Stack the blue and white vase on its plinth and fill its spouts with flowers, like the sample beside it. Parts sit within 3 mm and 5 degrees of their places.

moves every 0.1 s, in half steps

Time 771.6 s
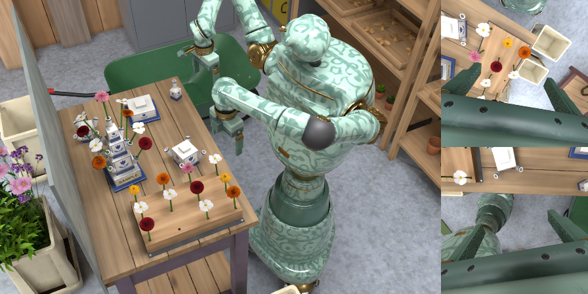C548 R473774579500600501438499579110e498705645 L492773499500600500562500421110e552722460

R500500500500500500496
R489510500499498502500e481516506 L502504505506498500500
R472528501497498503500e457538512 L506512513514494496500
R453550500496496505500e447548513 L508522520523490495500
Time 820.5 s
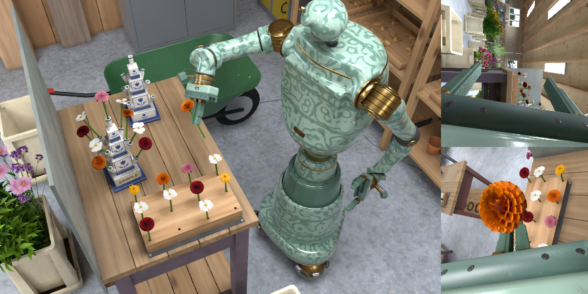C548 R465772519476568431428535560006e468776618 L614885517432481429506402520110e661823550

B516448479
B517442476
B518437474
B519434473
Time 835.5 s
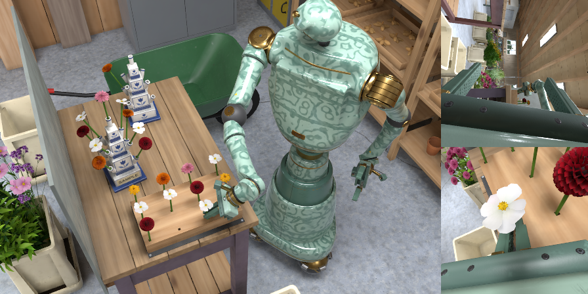C548 R469845477425565494486494599006e498794550 L623885529455481413500402521110e662823574

R500500500
hold
hold
R501478498
R501452496
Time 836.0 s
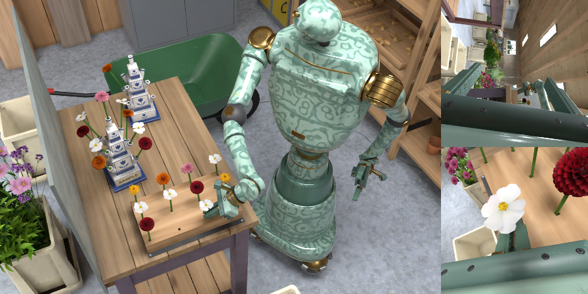C548 R470844477425566494486494599006e498794551 L623885529455481413500402521110e662823574

R499422496497500501500e474474501
R495402496494498500500
R485390505485494499500
R474392520479492499500
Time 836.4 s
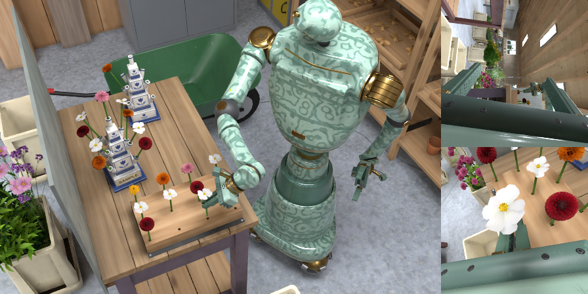C548 R469825477425565489484499599006e490790553 L623885529455481413500402521110e662823574

R459402537479492499500e419490554
R450410550480494497500e420488563
R444420561482496498500e424492571
R442430568484498498500e431494573
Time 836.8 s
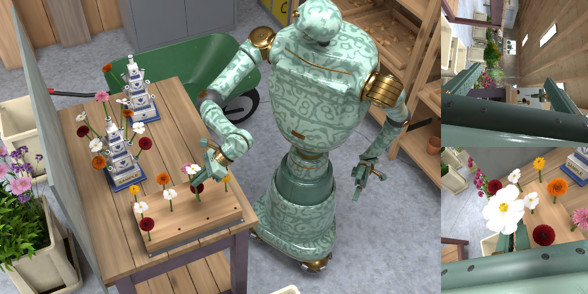C548 R460806486427564475479514597006e473788566 L623884529455481413500402521110e662823574

R440440574488500498500e439496576
R438446580491500497500e444490580
R436452584492502497500e448486581
R437456588494504498500
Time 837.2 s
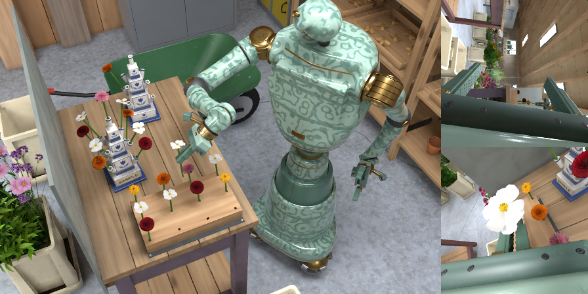C548 R447795502429563470479522595006e461786582 L623885529455481413500402521110e662823574

R436462590497508497500
R436466592499508496500
R437470594500510494500
R438474597502510494500
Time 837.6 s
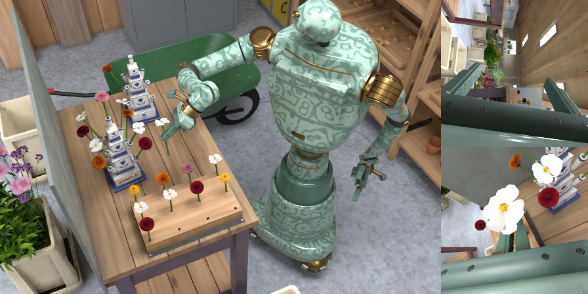C548 R434788522430565472485524596006e454783600 L623885529455481413500402521110e662823574

R441478596505512493500
R440482597506514494500
R441484596506514494500
R442488598507516492500
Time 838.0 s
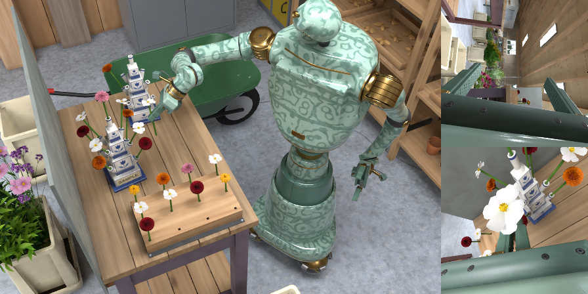C548 R423785539430569479493522597006e451777617 L623885529455481413500402521110e662823574

R440490602508516490500
R443492601510516491500
R445494601512518491500
R445498601512518491500
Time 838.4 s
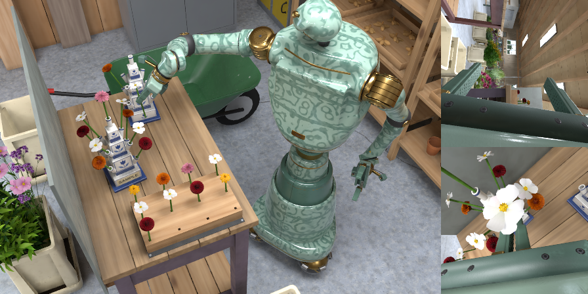C548 R409783564434575494508515599006e452772632 L623885529455481413500402521110e662823574

R445500601510518491500
R444502603510520491500
R447502602510520489500
R449504601510520489500
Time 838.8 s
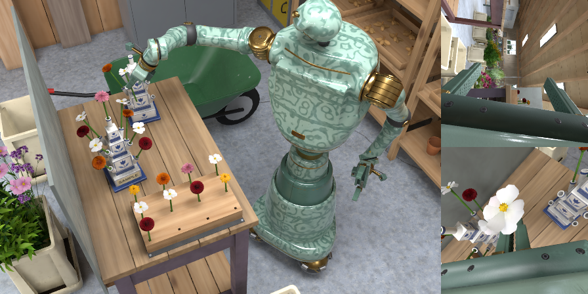C548 R398783585440580508522507597006e455767643 L623885529455481413500402521110e662823574

R449506603510520489500
R449508601510520489500
R449508603508520488500
R449510601507520487500
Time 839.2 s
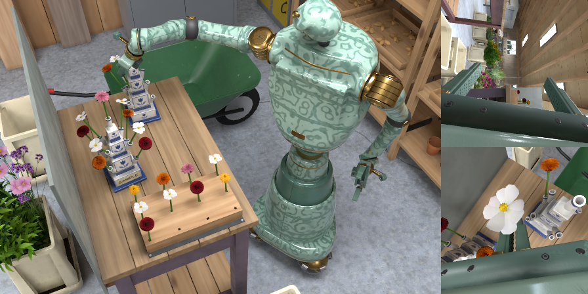C548 R387785607450584521536498593006e457765648 L623885529455481413500402521110e662823574

R449512601507522487500
R447514600505522487500
R448516598503522486500
R452518593500522487500
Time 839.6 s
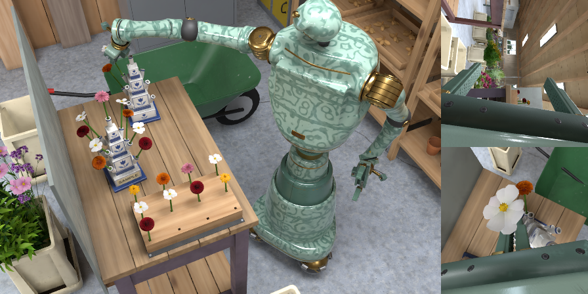C548 R376788629463588531550491586006e456765645 L623885529455481413500402521110e662823574

R462520576498520489500
R472522556496518488500
R487524529496512492500
R499526508499506497500
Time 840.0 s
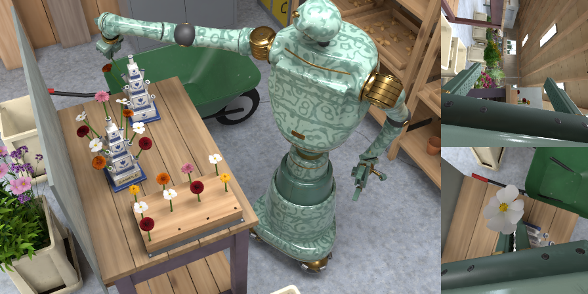C548 R371792641475592532559489580006e452764635 L623884529455481413500402521110e662823574

R502516501
hold
R501500498
hold
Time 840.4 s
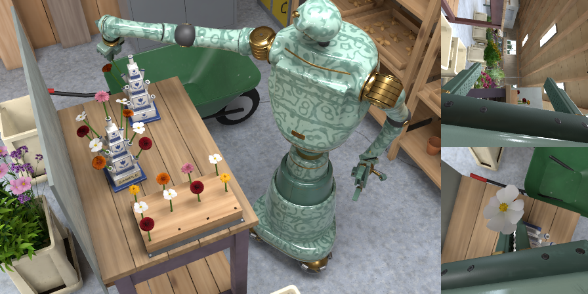C548 R371795642476592532560489579006e453765636 L623885529455481413500402521110e662823574

hold
R501506504501500503500
R504512508503498503500
R507516505
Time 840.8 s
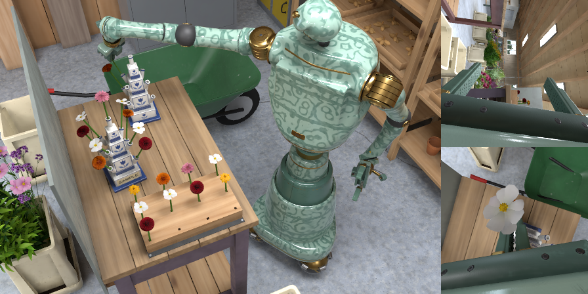C548 R371797642474591533560488579006e454766639 L623885529455481413500402521110e662823574

R510518497
R513522494
R515528493
R517530495
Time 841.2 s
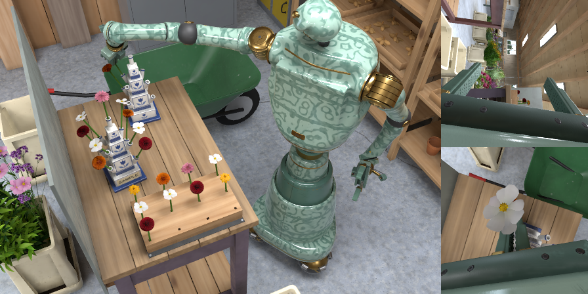C548 R373801642474591533560488579006e456767644 L623885529455481413500402521110e662823574

R515526495
R508516494
hold
hold
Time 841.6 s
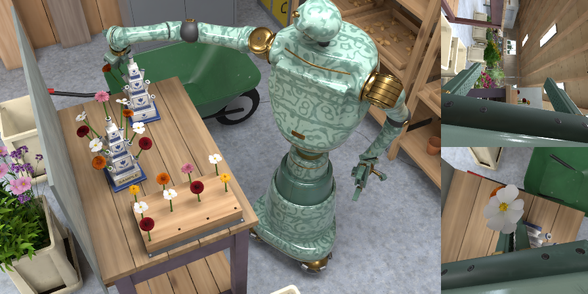C548 R375805641474591533560488579006e457767647 L623885529455481413500402521110e662823574

hold
R502498501500500500517
hold
hold
hold
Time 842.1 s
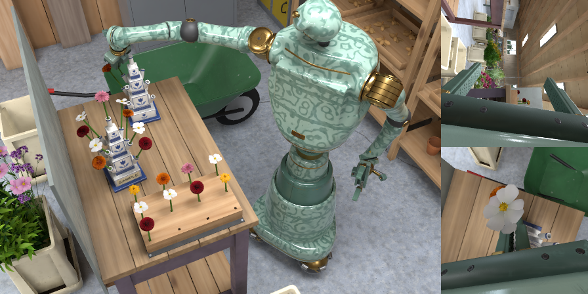C548 R375805641474591533560488579006e457767647 L623885529455481413500402521110e662823574

hold
hold
R501496498
R507474492
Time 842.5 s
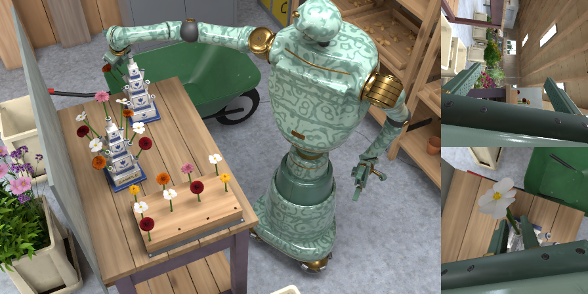C548 R376805640474591533560488579023e457767647 L623885529455481413500402521110e662823574

R515450482
R522426468501496504500
R526414452501492509500
R528416433501486515500
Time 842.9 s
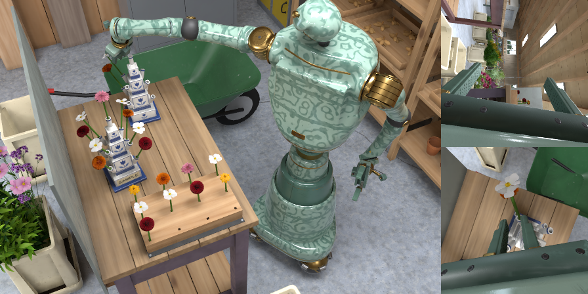C548 R380789632468589532557491582023e457765648 L623885529455481413500402521110e662823574

R529428419502482518500
R531440407502480520500
R533448401499480521500
R536456398499482521500
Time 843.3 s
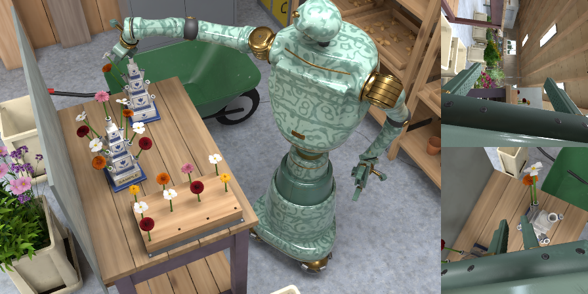C548 R385778616453584528547497588023e456764647 L623885529455481413500402521110e662823574

R539460395498482523500
R541464396498482523500
R544468401498482523500
R540474417498484518500
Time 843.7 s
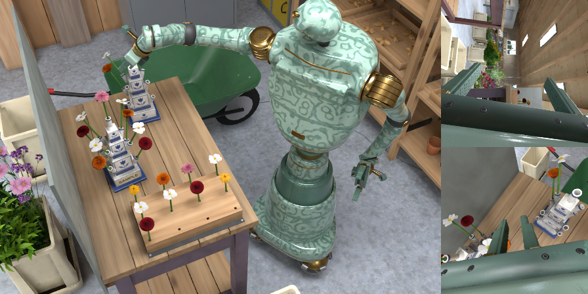C548 R395769592435573519533505594023e454766640 L623885529455481413500402521110e662823574

R534480440497490514500
R520490467497494508500
hold
R500500500
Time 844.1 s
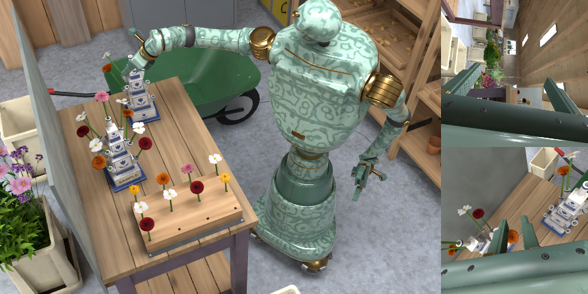C548 R399768585430570515529508595023e453766637 L623885529455481413500402521110e662823574

hold
B500501501
B504507510
B510517527
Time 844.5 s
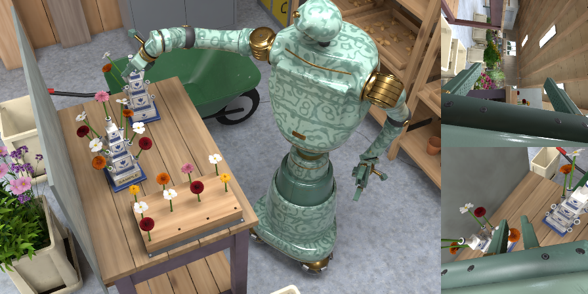C548 R399768581430570514527509596023e453766635 L625884529456481412499402521110e663823574

B515528545
B518536557
B520540562
B519538558
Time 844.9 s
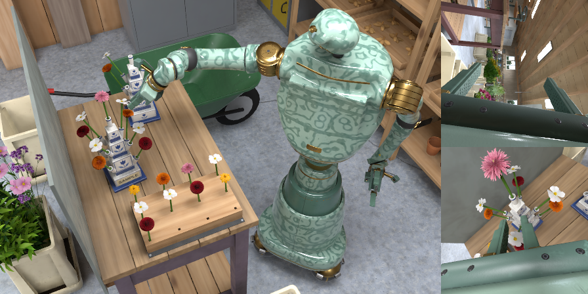C548 R411768535429570502511508599023e455766600 L642885520471481406496402521110e671823572

B516531547
B511519530
hold
hold
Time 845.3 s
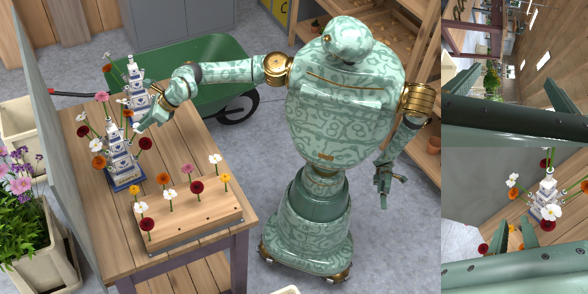C548 R419767514429570497504508600023e459766578 L651885518478481404495402520110e677823571

hold
hold
hold
hold
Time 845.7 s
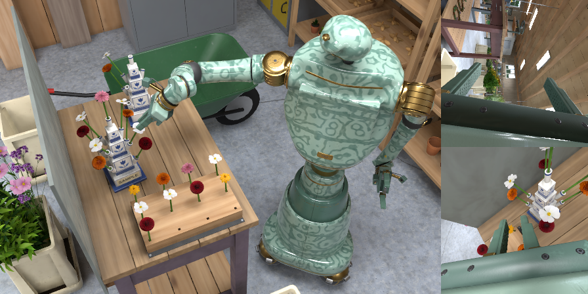C548 R419767515429570497504508600023e458766579 L650885518478481404495402520110e677823571

hold
hold
hold
R509518482501502503500
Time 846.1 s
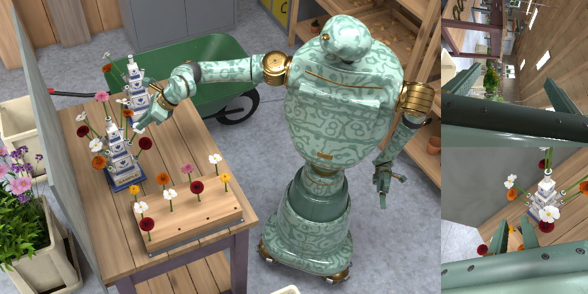C548 R419768515429570497504508600023e458766579 L650885518478481404494402520110e677823571

R515540463502504505500
R524560445502504507500
R530572434502502507500
R531578430502500507500
